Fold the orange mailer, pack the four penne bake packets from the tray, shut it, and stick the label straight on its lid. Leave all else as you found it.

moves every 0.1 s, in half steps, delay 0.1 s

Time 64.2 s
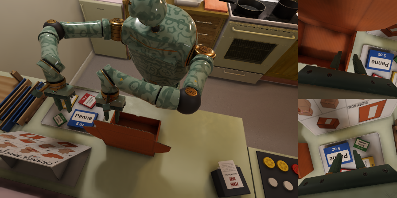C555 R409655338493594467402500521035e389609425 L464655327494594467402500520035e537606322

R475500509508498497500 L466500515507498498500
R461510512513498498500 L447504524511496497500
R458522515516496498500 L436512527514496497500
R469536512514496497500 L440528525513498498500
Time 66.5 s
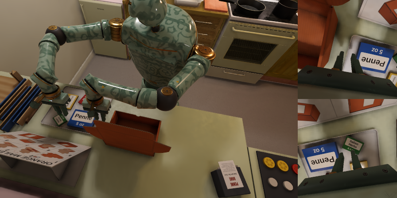C555 R400671341497598479401500517023e388616425 L447670333497598479401500516023e520617331

R511520500 L489520503
R518506498 L482508505
R518500498 L482500505
R514494500 L489496503
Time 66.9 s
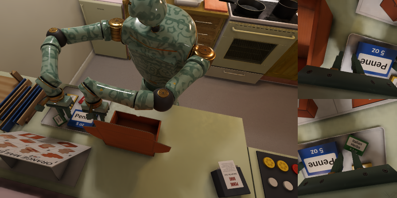C555 R402675341496598479402500517026e388618424 L444675334497598479401501517026e517621334

R513482498 L493482504
R513468498 L494466503
R513460498 L496458504
R511462500 L496462504
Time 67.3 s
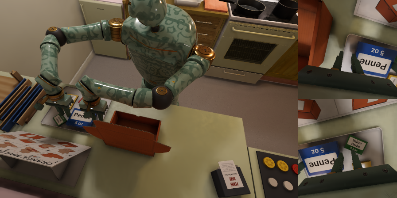C555 R402670341495598480402499518025e388615424 L443670334498598479401502516025e516618334

R510476498 L496476504
hold
hold
hold
R511476500 L496476504
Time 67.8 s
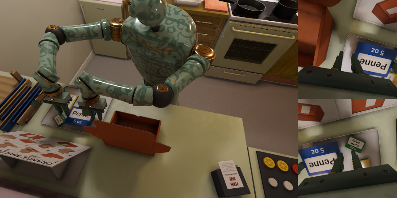C555 R402667341495598480402499518025e389614424 L443667334498598479401502517025e516616334

R510456498 L497456503
R511444500 L497444503
R516446501 L503444503
R543452505500500497500 L528450508500502503500
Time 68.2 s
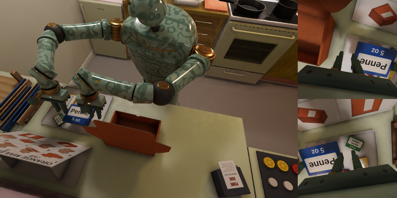C555 R402659341495598480402499518025e389610424 L444659334498598479401502517026e516610335

R574458507 L561458509500504503500
R598474496500502497500 L583474497
R604488483 L592488482501502501500
R604496472 L591496471501502501500e588502451
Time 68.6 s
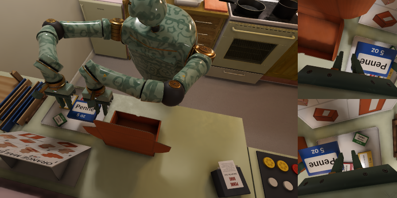C555 R413653341494598479402498519025e391606421 L455653334497598478402501518026e526606328

R603496468500502497500 L590496467501502501500e591508457
R604496467 L591496465501502501500e594508463
R602496465e548478438 L590496467501504501500e593506470
R601496464498502496500 L588496465e594508477
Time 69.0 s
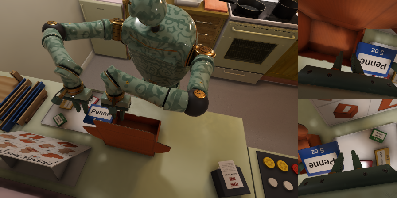C555 R433653335494598480402498521026e398602409 L474653327497598479402501520026e545606319

R602494465 L591496465501502501500e597510482
R604496467498502496500 L591496465501502501500e597514488
R600500465 L588500465
R595514467 L583514468501502501500
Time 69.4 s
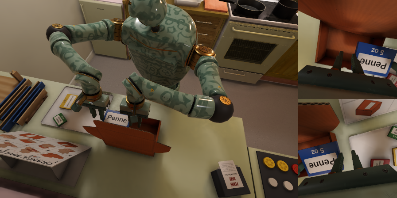C555 R454653327494598480403498523026e413598393 L495653318496598479402501522026e570609315

R584534473500502497500 L573534473
R556562482 L546562483501502501500
R530580492 L518580495
R511572500 L503572503
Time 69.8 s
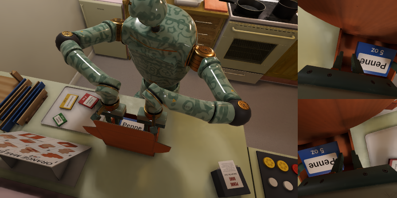C555 R467661322493598481403498524026e421601386 L508660313496598479403500523026e581615315

R507584501 L499558501
R507544498 L499542501
R507550498 L499548501e501540501
R501542496 L498530496
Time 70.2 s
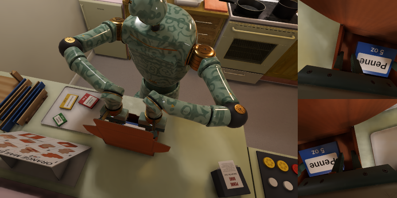C555 R469669322493598480403498524022e422606385 L508671314497598479403502523022e581622315

R500508500497500494500 L501506501
R494502503 L507500501
R486498506 L514498500
R486478506501502496500 L516480498500500503500
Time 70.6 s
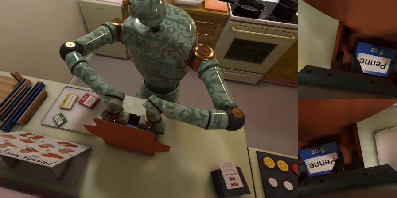C555 R469674322494598480403498523023e421609384 L508674313496598479403501523023e582625316

R483452503503504497500 L513456495497500503500
R484422502503506497500 L511428494494500503500
R482404505504508496500 L513410495492500503500
R472400515507508496500 L521404495490500504500
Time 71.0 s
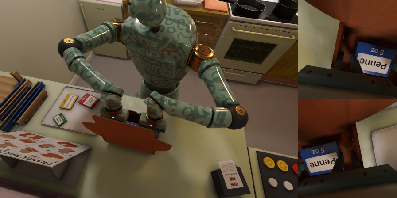C555 R469664323495598482403500526022e421601386 L509664313495597478403501523022e583617316

R457410531508508497540 L534410496489500503500
R430442552508510497540 L565432496489498503500
R500498503500500500500 L500498503500500500500
R507506490500498500510 L490510499
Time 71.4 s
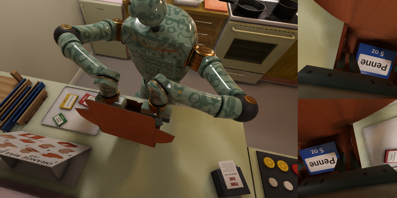C555 R468650328496599486404500530011e421593389 L511649315495596474403501524009e584608317

L494506497501500501500
L506500500
hold
hold
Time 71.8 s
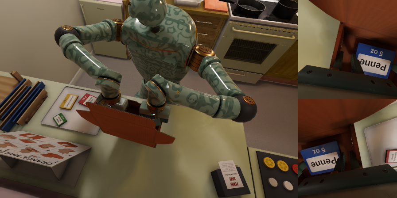C555 R469651326496599486404500529017e422594388 L509651315495597475403501524025e583608316

hold
hold
hold
R492514503500500500504 L507516498
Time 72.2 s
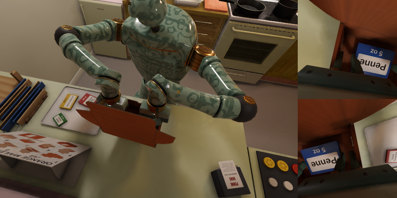C555 R470651326496599485404501529017e422594388 L509650315494597475403501525025e583608317

R490536502 L507536498
R490558502 L507558498
R490570502 L507572498
R492576503 L507578498
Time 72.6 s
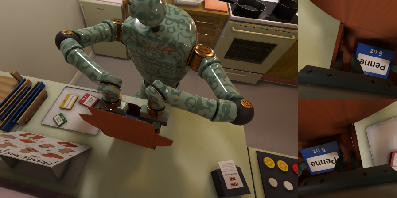C555 R469662326497599486404501528018e421600387 L509662315494597475403501524025e583615316

R493574502 L508574497
R493554502 L507554498
R492532503 L507532498
R492516503 L507516498
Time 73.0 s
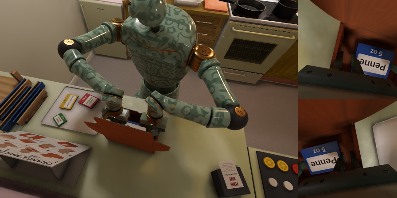C555 R470673326497599486404501528018e420607385 L509673314494597475403501524025e583622316

R490510502 L508512500
hold
R490506499500502500482 L507508498500500500476
hold
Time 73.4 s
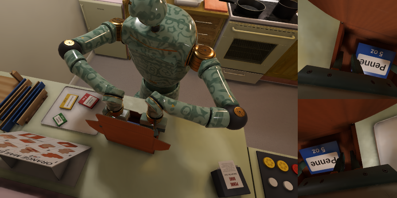C555 R469675326496599485404500529010e420608385 L509675314495596474403501524007e583624316

L503502500
R500496503
hold
hold
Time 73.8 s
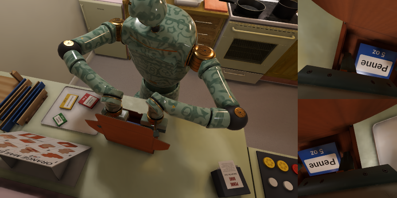C555 R468675326496599485404501529000e419608385 L510675314494596474403501525000e584624316

hold
hold
R501476501 L500476500e500494500
R501450501503502500500 L500452500499500501500
R501420501504504498500 L500426500496502502500
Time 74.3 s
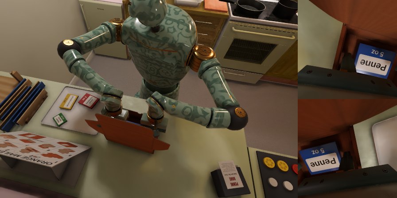C555 R468672326496599486404501529000e419608386 L510672314494596474403501525000e584624316

R499406504504504498500 L503410500496502502500
R488402513504504498500 L513404501496502502500
R474412527506506497540 L527410504496502502500
R456446546506506497540 L554434504496502502500
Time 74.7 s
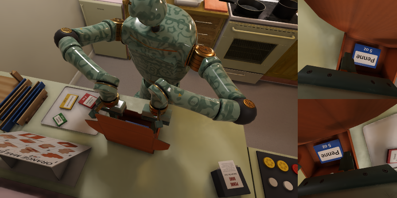C555 R467654328497599489405501532003e420597388 L511654314492595471403500526000e585613317

R438480562507506498540 L578462505494502503500
R427500571507506498540 L592482508496502502500
R424506574507506498540 L594492509496502502500
R424510574506506500529 L578496508497502500500
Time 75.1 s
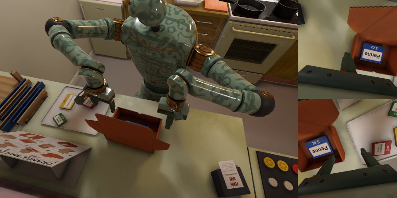C555 R452650342499600493407501537098e406592403 L530646316489594468404499528000e606610325

R425510572506504500500 L555500506
R425510572507504498500 L528500502499500499500
R425512572506506497500
R425520572506506497500
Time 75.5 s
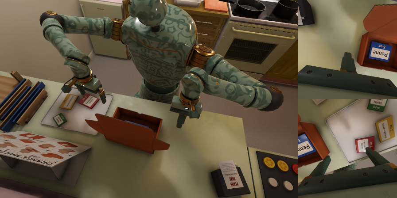C555 R436651357500600497409501541109e394595420 L537646316489594466404499528000e613611329

R431530567507506498500
R452558548
R472580529
R489576512
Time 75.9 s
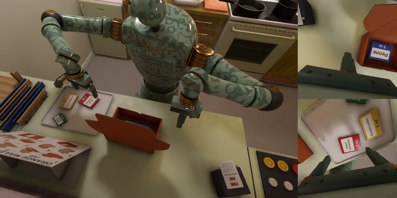C555 R425660367501600499410501543109e389600430 L537646316490594466404499528000e613611329

R496554504
R501526501
R501508501
hold
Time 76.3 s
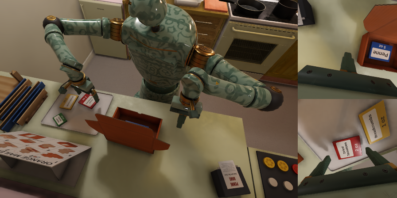C555 R425670367501600500410501543109e387607430 L537646316490594467404500528000e613611329

hold
R500514503500498500500
R502530504
R502536504500498500500
R500530503499498501497
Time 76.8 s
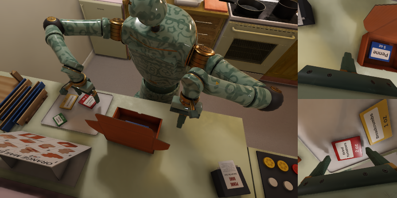C555 R425673368501600500409501542109e387608430 L537647316490594467404500528000e613611329

R500516503
R500504503500500500497
hold
R499500501500500500497
